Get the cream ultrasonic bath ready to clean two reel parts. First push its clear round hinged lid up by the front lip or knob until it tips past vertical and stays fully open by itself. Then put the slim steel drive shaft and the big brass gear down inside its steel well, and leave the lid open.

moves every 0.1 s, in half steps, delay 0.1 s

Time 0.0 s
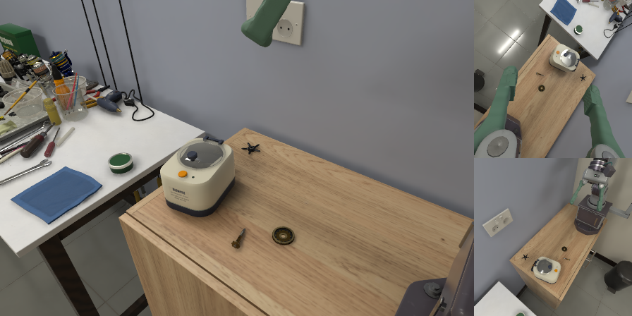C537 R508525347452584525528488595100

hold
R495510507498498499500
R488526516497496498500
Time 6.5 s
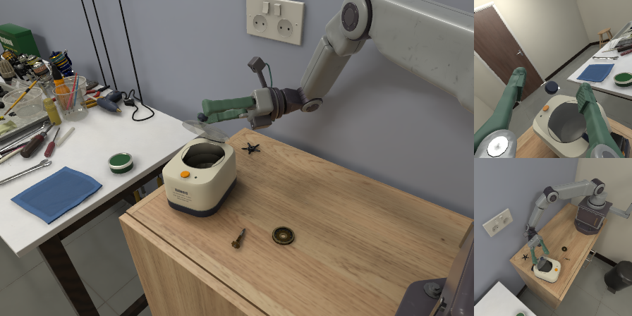C537 R482583397404499473480568570078

R496500492527504480500
R496500492528504478500
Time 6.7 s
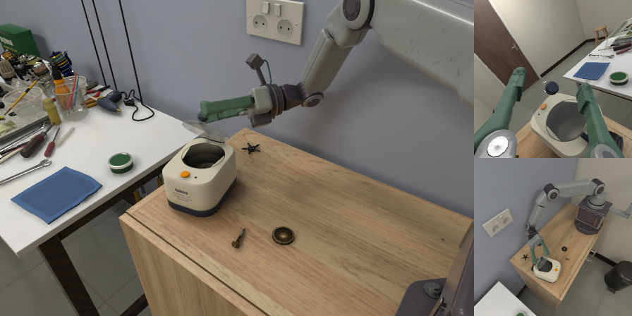C537 R482583396404509475486563577078

R496500492529504476500
R496500492529504476500
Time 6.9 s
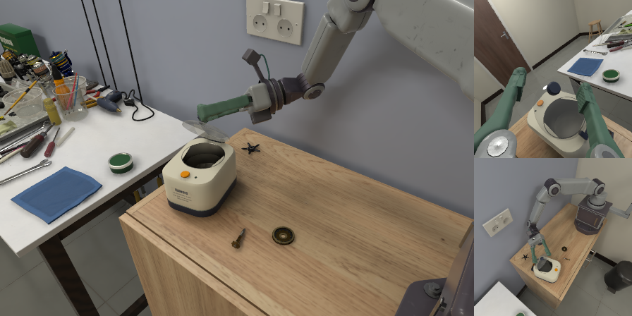C537 R481583395404520478492555583078

R496502495529504476500
R498504496529504479500
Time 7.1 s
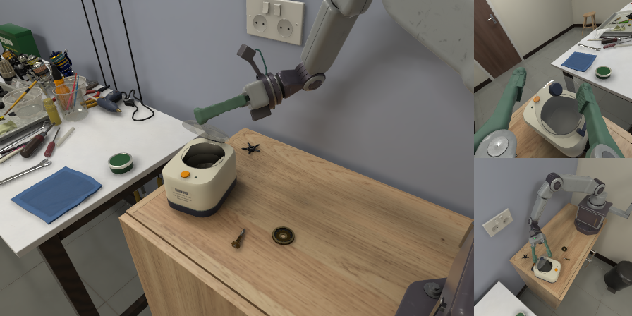C537 R481583394407531482498546589078

R500510497531506480500
R500514497530510482500
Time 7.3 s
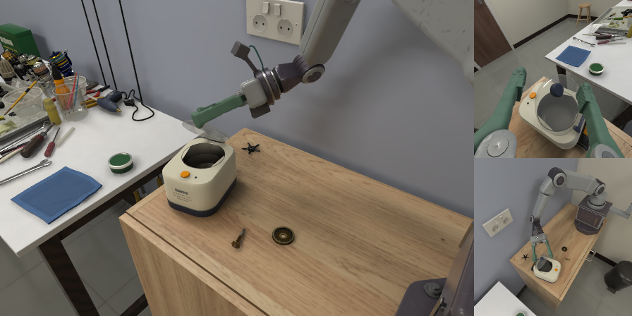C537 R481584394409540488503535594078

R500516497530510482500
R500516500530510482500
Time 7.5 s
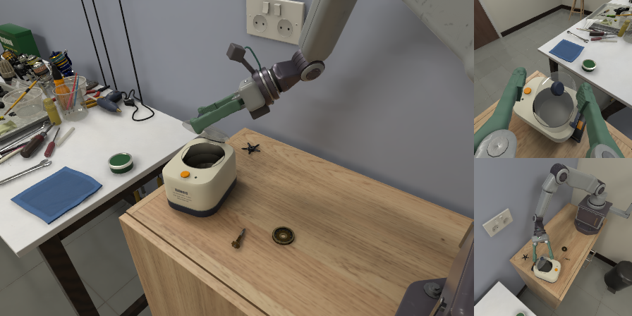C537 R481586393412547497509524597078

R498514510529512484500
R498510520525514486500
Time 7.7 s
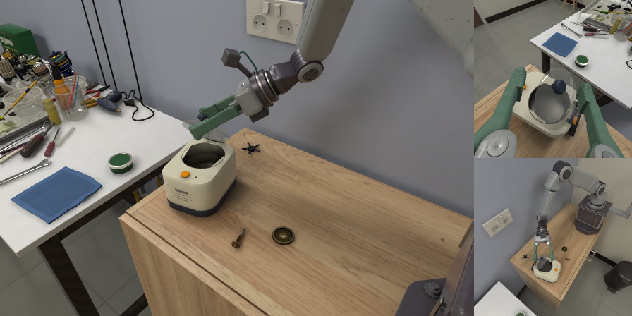C537 R481587394415553506514512598078

R504496530513514492500
R510482539498514499500
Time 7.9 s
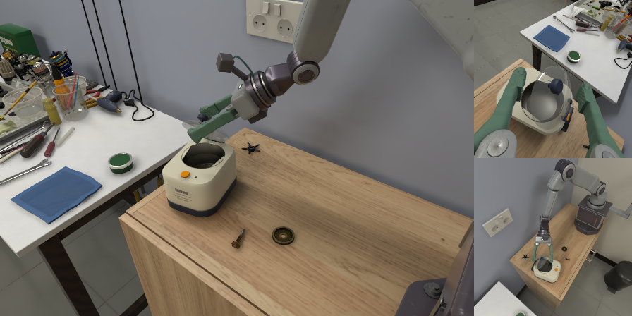C537 R481588396419556514519503598078

R517474546488516504500
R524476549483518507500
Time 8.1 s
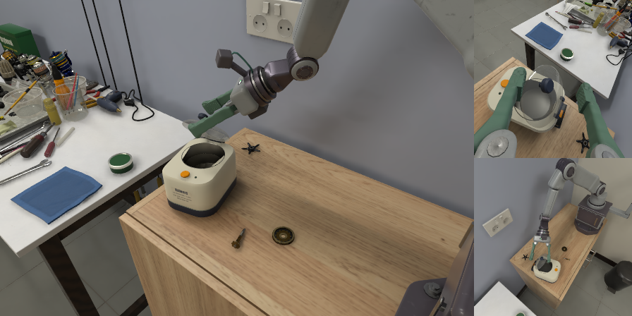C537 R482586401419557517525505597078

R530484551480520508500
R532494552481522506500
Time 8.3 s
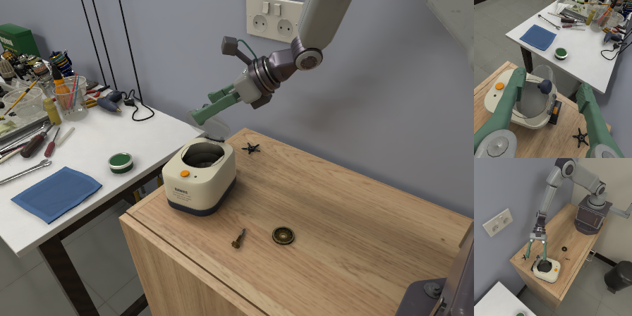C537 R485583406419555519531513594078

R531502549482520505500
R529506542485516504500
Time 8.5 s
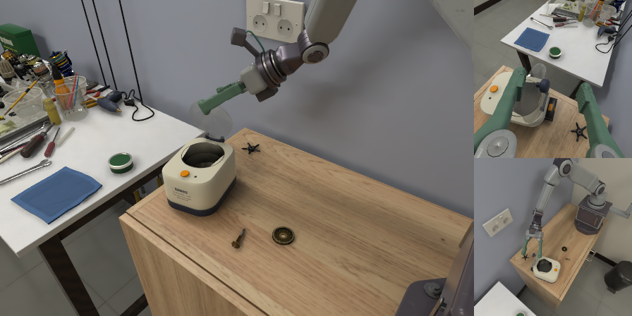C537 R489583412420555522539520590078

R521508532492510501500
R511506522
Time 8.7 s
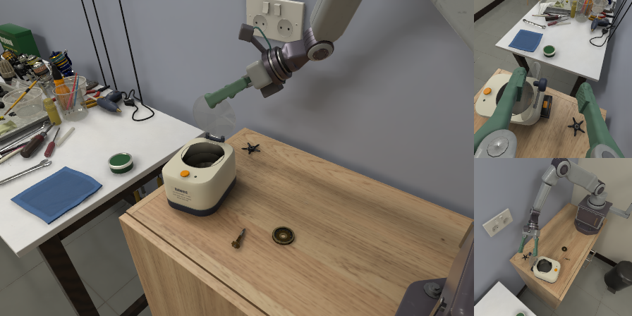C537 R491583415420555523542525587078

R506502512500502500500
R502502504
